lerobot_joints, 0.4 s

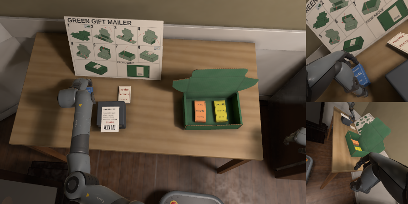R joints -15 58 13 135 82 -76 -25, 414 -291 147, -1 0 -100, 57 82 0, 23, tips 17 19 124, 26 74 125, 6 44 74, -13 40 67. L joints 17 62 -15 68 66 -46 -3, 589 597 26, -1 -1 -100, -99 -10 1, 55, tips 17 4 124, 28 -91 125, 6 -44 75, -13 -40 66. Torso joints 661. Base. Camera 145 216 1213, 34 5 -94, 12 -99 -2
{"right_j1.pos": -14.9, "right_j2.pos": 58.1, "right_j3.pos": 13.5, "right_j4.pos": 135.4, "right_j5.pos": 81.9, "right_j6.pos": -75.9, "right_j7.pos": -25.3, "right_grip.pos": 24, "right_thumb_x.pos": 16.8, "right_thumb_y.pos": 18.9, "right_thumb_z.pos": 123.6, "right_index_x.pos": 26.0, "right_index_y.pos": 73.7, "right_index_z.pos": 124.5, "right_middle_x.pos": 5.6, "right_middle_y.pos": 43.9, "right_middle_z.pos": 74.5, "right_ring_x.pos": -13.1, "right_ring_y.pos": 39.8, "right_ring_z.pos": 67.0, "left_j1.pos": 16.8, "left_j2.pos": 61.8, "left_j3.pos": -14.8, "left_j4.pos": 67.7, "left_j5.pos": 66.4, "left_j6.pos": -46.5, "left_j7.pos": -3.0, "left_grip.pos": 58, "left_thumb_x.pos": 17.2, "left_thumb_y.pos": 4.2, "left_thumb_z.pos": 123.6, "left_index_x.pos": 27.6, "left_index_y.pos": -91.4, "left_index_z.pos": 124.8, "left_middle_x.pos": 5.6, "left_middle_y.pos": -44.1, "left_middle_z.pos": 74.7, "left_ring_x.pos": -13.1, "left_ring_y.pos": -40.3, "left_ring_z.pos": 66.3, "t1.pos": 661.2, "forward.pos": 0.0, "left.pos": 0.0, "turn_left.pos": 0.0}

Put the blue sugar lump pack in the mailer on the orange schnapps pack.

{"right_j1.pos": -14.9, "right_j2.pos": 58.1, "right_j3.pos": 13.5, "right_j4.pos": 135.3, "right_j5.pos": 81.9, "right_j6.pos": -75.9, "right_j7.pos": -25.3, "right_grip.pos": 24, "right_thumb_x.pos": 16.9, "right_thumb_y.pos": 19.0, "right_thumb_z.pos": 123.6, "right_index_x.pos": 26.0, "right_index_y.pos": 73.3, "right_index_z.pos": 124.5, "right_middle_x.pos": 5.6, "right_middle_y.pos": 43.8, "right_middle_z.pos": 74.3, "right_ring_x.pos": -13.2, "right_ring_y.pos": 39.8, "right_ring_z.pos": 67.0, "left_j1.pos": 17.1, "left_j2.pos": 61.0, "left_j3.pos": -15.2, "left_j4.pos": 66.6, "left_j5.pos": 66.0, "left_j6.pos": -45.6, "left_j7.pos": -3.5, "left_grip.pos": 33, "left_thumb_x.pos": 16.2, "left_thumb_y.pos": -5.2, "left_thumb_z.pos": 123.3, "left_index_x.pos": 26.8, "left_index_y.pos": -82.0, "left_index_z.pos": 124.8, "left_middle_x.pos": 5.6, "left_middle_y.pos": -43.9, "left_middle_z.pos": 74.2, "left_ring_x.pos": -13.4, "left_ring_y.pos": -41.0, "left_ring_z.pos": 65.8, "t1.pos": 661.2, "forward.pos": -0.1, "left.pos": 0.0, "turn_left.pos": 0.0}
